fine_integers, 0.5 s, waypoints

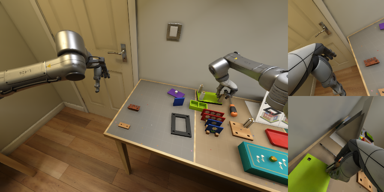R 746 -470 64, 0 -1 -100, -19 -98 1, 17, tips 15 27 134, 16 75 136, 7 46 75, -11 44 69. L 604 241 238, 0 0 -100, -100 0 0, 104, tips 9 10 133, 25 -112 135, 7 -113 135, -11 -113 131. Camera 141 6 566, 75 5 -66, 7 -100 0
74564,-46987,6358,31198,-2941,44,1736,1461,2663,13430,1583,7484,13587,725,4553,7511,-1057,4383,6898,60375,24084,23842,22210,-22217,-33,10370,877,987,13310,2490,-11247,13484,651,-11254,13532,-1135,-11317,13131

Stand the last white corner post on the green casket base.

72594,-47075,12358,31200,-2932,46,1651,1464,2678,13431,1579,7493,13579,723,4549,7834,-1062,4368,7058,60397,24113,23812,22233,-22197,-35,10370,877,987,13310,2492,-11248,13484,652,-11252,13532,-1135,-11317,13131
